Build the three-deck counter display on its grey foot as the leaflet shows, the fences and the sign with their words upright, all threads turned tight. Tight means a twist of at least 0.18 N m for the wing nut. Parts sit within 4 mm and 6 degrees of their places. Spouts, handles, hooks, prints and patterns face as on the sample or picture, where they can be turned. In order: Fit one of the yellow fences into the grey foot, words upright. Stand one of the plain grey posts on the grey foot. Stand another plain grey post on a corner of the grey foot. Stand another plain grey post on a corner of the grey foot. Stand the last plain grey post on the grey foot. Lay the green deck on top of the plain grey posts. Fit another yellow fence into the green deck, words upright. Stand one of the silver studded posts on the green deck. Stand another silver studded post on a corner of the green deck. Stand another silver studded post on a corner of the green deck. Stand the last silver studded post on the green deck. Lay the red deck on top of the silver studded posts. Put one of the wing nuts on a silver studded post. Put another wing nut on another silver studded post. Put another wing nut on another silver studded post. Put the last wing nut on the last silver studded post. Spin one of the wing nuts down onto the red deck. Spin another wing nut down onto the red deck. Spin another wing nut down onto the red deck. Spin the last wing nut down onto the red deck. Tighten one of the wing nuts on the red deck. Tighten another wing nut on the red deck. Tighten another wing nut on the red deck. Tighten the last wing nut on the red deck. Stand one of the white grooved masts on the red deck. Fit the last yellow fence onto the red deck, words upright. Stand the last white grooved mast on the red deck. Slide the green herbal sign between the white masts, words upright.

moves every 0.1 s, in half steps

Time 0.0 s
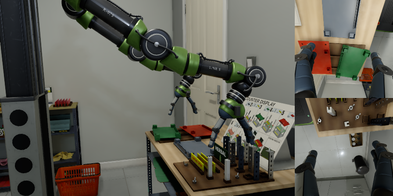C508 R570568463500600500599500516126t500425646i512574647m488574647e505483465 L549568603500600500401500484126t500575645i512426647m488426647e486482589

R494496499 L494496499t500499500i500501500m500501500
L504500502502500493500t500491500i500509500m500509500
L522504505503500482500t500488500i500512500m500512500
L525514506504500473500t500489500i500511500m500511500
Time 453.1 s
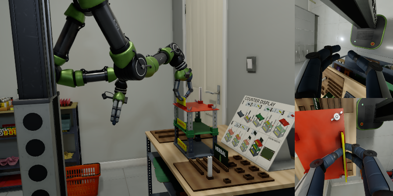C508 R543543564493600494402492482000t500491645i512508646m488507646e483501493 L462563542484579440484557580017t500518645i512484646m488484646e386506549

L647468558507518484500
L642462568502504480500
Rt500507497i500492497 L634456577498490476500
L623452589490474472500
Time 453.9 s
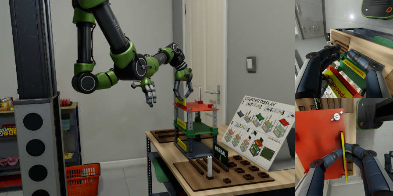C508 R543543564493600494402492482000t500491645i512508646m488507646e483501493 L506547572524570433484571569017t500518645i512484646m488484646e424518550

L592436611471444464500
L584436607471448464500
L575440599474450467500
L558450579477460475500
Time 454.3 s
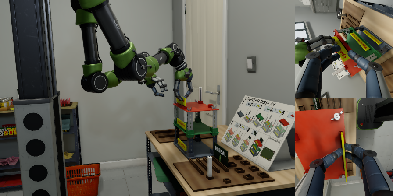C508 R543543564493600494402492482000t500491645i512508646m488507646e483501493 L522536590557551435481584550017t500518645i512484646m488484646e435519557

L541464557482470481500
L522478531
L510490512496492495500
hold
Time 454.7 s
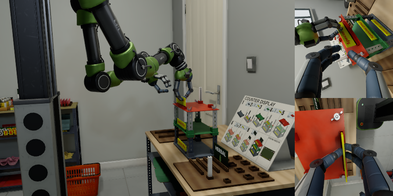C508 R543543564493600494402492482000t500491645i512508646m488507646e483501493 L526532596566543438481589543017t500518645i512484646m488484646e438518561

L497498497
hold
hold
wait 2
L498498494
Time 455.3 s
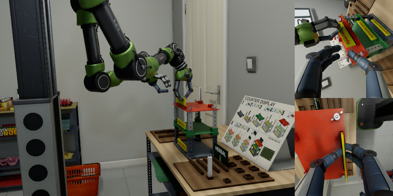C508 R543543564493600494402492482000t500491645i512508646m488507646e483501493 L526532596566544439481588543017t500518645i512484646m488484646e438518561

hold
hold
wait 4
R497496497
R499494498501502502500
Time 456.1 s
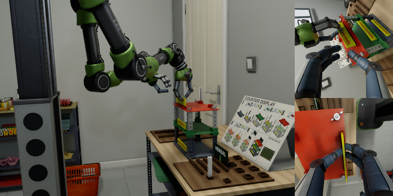C508 R543543564493600494402492482000t500491645i512508646m488507646e483501493 L526532596566544439481588543017t500518645i512484646m488484646e438518561

R500496497
R500502497
R499508496
R497510497
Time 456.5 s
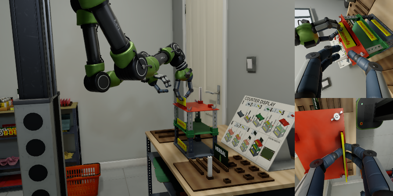C508 R543543564493600495402492482000t500491645i512508646m488507646e483501493 L526532596566544439481588543017t500518645i512484646m488484646e438518561

R497512497
R497512497
R497514497
R499512498
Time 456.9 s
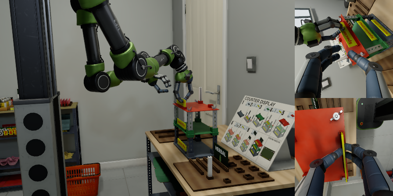C508 R543545564492600494402492482000t500491645i512508646m488507646e483501493 L526532596566544439481588543017t500518645i512484646m488484646e438518561

R499510498
hold
hold
Ri500493497m500492496
Rt500504499i500497499m500496499
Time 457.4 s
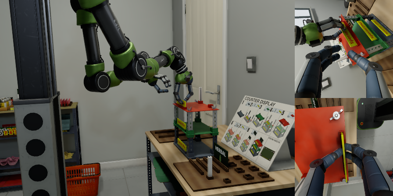C508 R543547564493600495402492482000t500491645i512508646m488507646e483501492 L526532595566544439481588543017t500518645i512484646m488484646e438518561

Rt500499500i500501500m500501500
Rt500498500i500502500m500502500
R497500497t500497500i500503500m500503500
Rt500496500i500504500m500504500
Rt500495500i500505500m500506500
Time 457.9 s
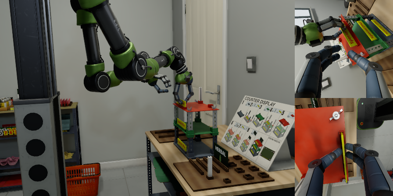C508 R543547564493600494402492482007t500487645i512511647m488511647e483501492 L526532596566544439481588543017t500518645i512484646m488484646e438518561

Rt500497500
Rt500498500m500503500
hold
Ri500501500
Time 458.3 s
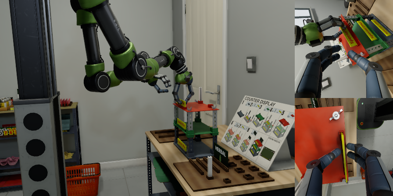C508 R543547564493600495402492482013t500484645i512514647m488515647e483501492 L526532596566544439481588543017t500518645i512484646m488484646e438518561

R499486498 L493502488503506500500
R499470498 L481512474505516503500
R501450489 L461526449511532507500
R503442472498502501500t500499500i500501500m500501500 L443540426514548512500
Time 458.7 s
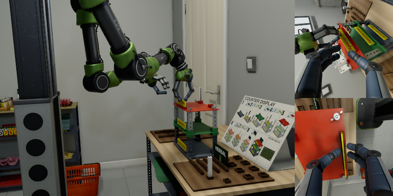C508 R543542564493600495402492482014t500484645i512515647m488515647e483501493 L522535591558547433484586548017t500518645i512484646m488484646e437519559

R509456438t500494500i500506500m500506500 L426550405518562513500
R516488402497504503500 L415558391519572518500
R522522372m500505500 L410560385519574521500
R525544359498504501500 L406560383522574524500
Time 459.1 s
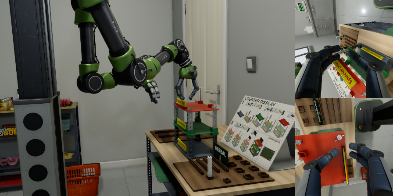C508 R546540548491599494402490484025t500479645i512520647m488520647e482505485 L508545573522560423498579561017t500518645i512484646m488484646e431519553

R525556356 L400558385523568528500
R527562358500504500500 L395556389524564530500
R524568360502504499500 L387554395524552530500
R524570360502506496500 L380550402522540531500
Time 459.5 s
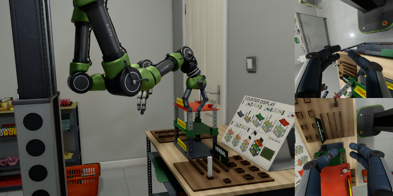C508 R551551524491599494401490486025t500478645i512521647m488521647e477513470 L489555554485571431509571570017t500518645i512484646m488484646e419517549

R522572362503506495500 L370546412519520531500
R520574363504506492500 L360540425516502526500
R519578367505506491500 L350534436510480522500
R518584370505506491500 L345528445508462519500
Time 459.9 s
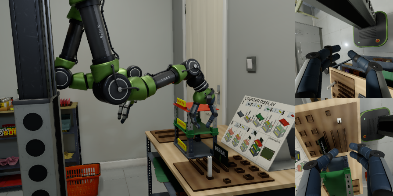C508 R555564501495600497401495490025t500478645i512521647m488521647e468517457 L465562542474573437498565576017t500518645i512484646m488484646e398512549

R515588385505508491500 L346524452505450516500
R510592407504506492500 L352520457506446513500
R505584439502504493500 L376514464504450512500
R502572468 L403508473503460510500
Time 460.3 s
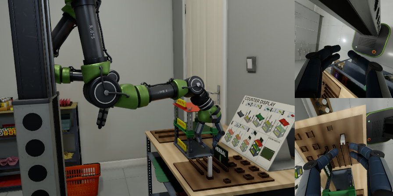C508 R557579486499600500400499493025t500478645i512521647m488521647e461518451 L442566535487574434470561574017t500518645i512484646m488484646e373497545

R501550489500502497500 L439504482502474506500
L470502491501486504500
hold
hold
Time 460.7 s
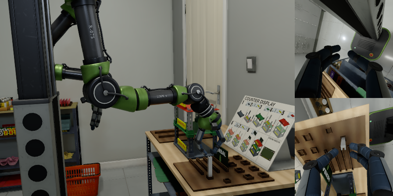C508 R557584486500600500400500494025t500478645i512521647m488521647e461518450 L436566534491574433463559571017t500518645i512484646m488484646e366490543

L498500501500500500500
hold
hold
L499500498
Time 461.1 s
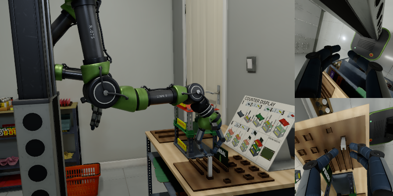C508 R557584486500600500400500494025t500478645i512521647m488521647e461518450 L436566534491574433463560571017t500518645i512484646m488484646e366490542

hold
hold
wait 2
R499500498
R500500500 L500500500
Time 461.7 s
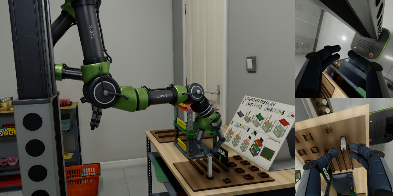C508 R557584486500600500400500494025t500478645i512521647m488521647e461518450 L436566534491574433463560571017t500518645i512484646m488484646e366490543

L500502503
hold
hold
hold
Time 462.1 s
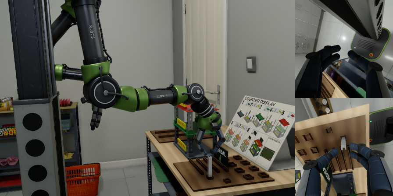C508 R557584486500600500400500494025t500478645i512521647m488521647e461518450 L436566534491574433463560571017t500518645i512484646m488484646e367490541

R498500501
R498508501
R500518503
R500530500
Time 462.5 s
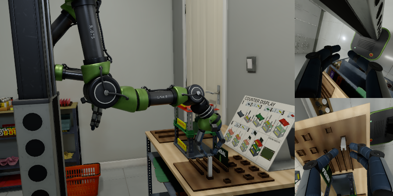C508 R557586486500600500400500494025t500478645i512521647m488521647e461518450 L436566534491574433463560571017t500518645i512484646m488484646e367490541

R500536500t500503500i500496500m500495500
R499540498t500504500i500495500
R500538500i500495500m500495500
R500526500t500504501i500495500m500494500
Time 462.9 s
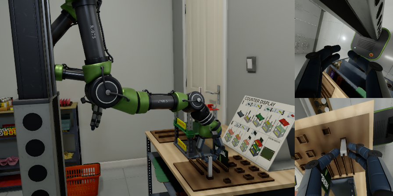C508 R557592486500600500400500494017t500482645i512516647m488516647e462518451 L436566534491574433463560571017t500518645i512484646m488484646e367490541

R500512500t500504501i500495500m500494500
Rt500504500i500495500m500494500
Rt500506500i500495500m500494500
Rt500501500i500495500m500499500
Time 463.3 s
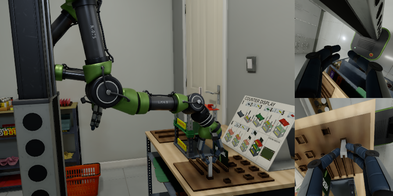C508 R557593486500600500400500494009t500485646i512512647m488511648e463518451 L436566534491574433463560571017t500518645i512484646m488484646e367490541

Rt500504499i500498499m500497499
Rt500507496i500495497m500494497
Rt500511495i500494496m500492496
R500490500t500508496i500494497m500493497
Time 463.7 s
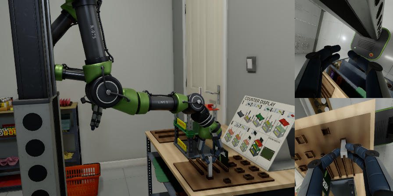C508 R557593486500600500400500494007t500487645i512512646m488510647e463518451 L436566534491574433463560571017t500518645i512484646m488484646e367490541

R499470498t500507497
R501444507500498500500
R504422517
R510404541500496500500t500508497
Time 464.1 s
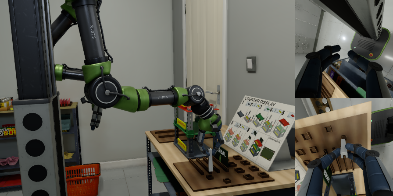C508 R558584488500600500400500493008t500487645i512512646m488510647e462518451 L436566534491574433463560571017t500518645i512484646m488484646e367490541

R518392570498496501500
R525386595498494501500i500493498
R529384610498494501500m500493497
R529386615500494503500
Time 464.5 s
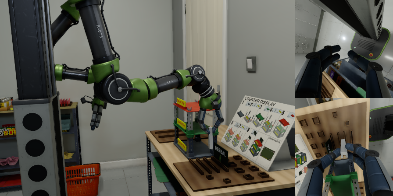C508 R562565503500600499401499490007t500487645i512512646m488510647e470517456 L436566534491574433463559571017t500518645i512484646m488484646e367490541

R527388620
R525390621501496502500t500509497i500493497 L499498498
R525390621500496500500
R525390621498496501500
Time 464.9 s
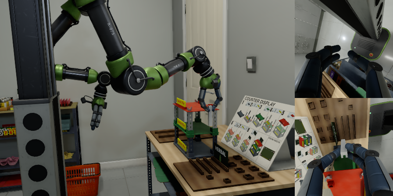C508 R567546524499600499401499487007t500487645i512511646m488510646e482511469 L436566534491574433463559571017t500518645i512484646m488484646e367490541

R524390622t500509496i500492497m500492497
R526394625500496503500
R529398625500496500500t500510496
R532416626502496499500 L499500498
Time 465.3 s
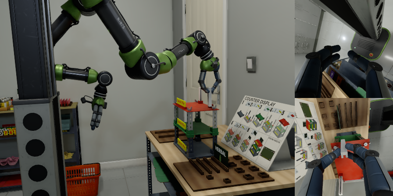C508 R572529545498600498401498485007t500487645i512511646m488510646e494500485 L436566534491574433463560571017t500518645i512484646m488484646e367490541

R534444622505496496500
R528480598505496496500
R518516560
R506530523
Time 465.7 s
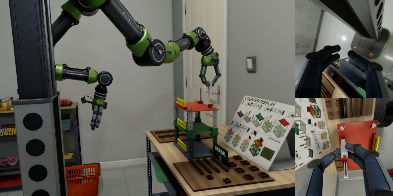C508 R577526561499600499401499483007t500487645i512511646m488510646e501488497 L436566534491574433463560571017t500518645i512484646m488484646e367490541

R500526503
hold
hold
hold
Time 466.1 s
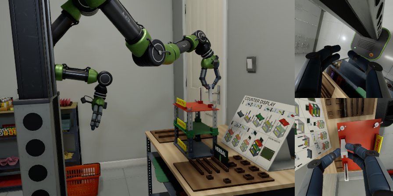C508 R577529561500600500401500483007t500487645i512511646m488510646e501488497 L436566534491574433463560571017t500518645i512484646m488484646e367490541

hold
R500500497
R502506496500502503500
R502508496498504507500
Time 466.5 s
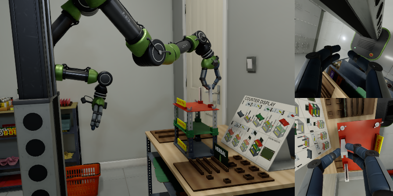C508 R577529561499600500401499484007t500487645i512511646m488510646e501488497 L436566534491574433463560571017t500518645i512484646m488484646e367490541

R502510496498504507500
R502510496499502506500
R500512497
R500512497
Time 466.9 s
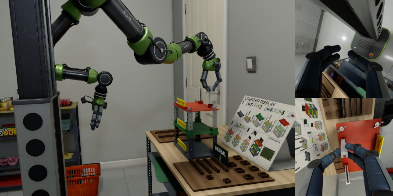C508 R578532561495600499401495485007t500487645i512511646m488510646e503486498 L436566534491574433463560571017t500518645i512484646m488484646e367490541

R499512498
R497512497
R497514497
R499498498
